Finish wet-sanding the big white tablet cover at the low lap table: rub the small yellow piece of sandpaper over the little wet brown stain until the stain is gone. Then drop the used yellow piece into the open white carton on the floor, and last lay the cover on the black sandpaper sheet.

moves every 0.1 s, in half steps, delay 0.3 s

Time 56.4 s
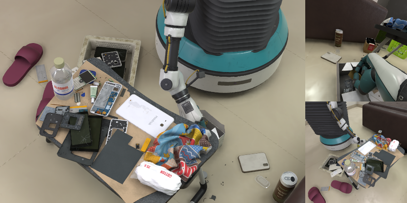C553 R557904515545589487521476405000t517539606i519552607m507545565r490542558l478541553e530796577

hold
hold
Rt501499500i500503500m500500502r500500502l500500501
Rt500490501i498513500m500499505r500498503l501499504
Rt500486499i497519500m500499507r500499506l500499503
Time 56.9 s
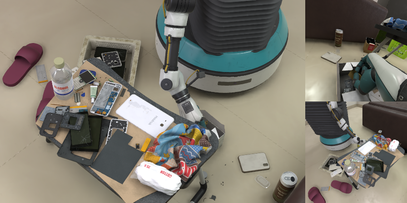C553 R557905516545589487521476405000t517539606i519552607m507545565r490542558l478541553e530796577

Rt500486501i498516500r500499505
Rt500490502m500500505r500500504l500500502
Rt500495500
hold
Rr500500501l500500502
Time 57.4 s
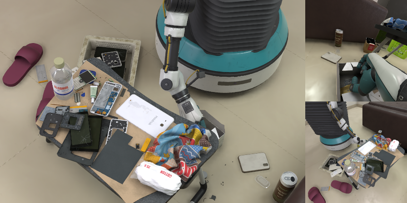C553 R557905516545589487521476405019t517523607i517572607m507544573r490540565l478540557e530796577

hold
Rl501500501
hold
hold
hold
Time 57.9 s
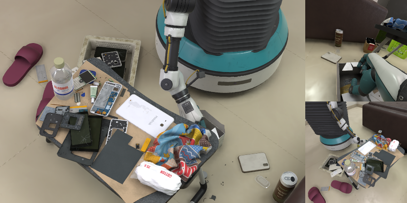C553 R557905516545589487521476405022t517521606i517572607m507544574r490540566l478540559e530796577

hold
hold
hold
R501486503t498491505i498510506
R501474503t499486513i498519517
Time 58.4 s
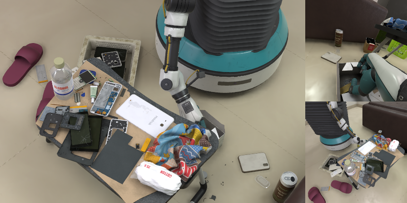C553 R557905516545589487521476405022t517521606i517572607m507544574r490540566l479540559e530796577

R501468503t499481517i499519516
R501466498t500486512
R500468500t500493505i500503502
R500470500t500498501
R499470502t501498500
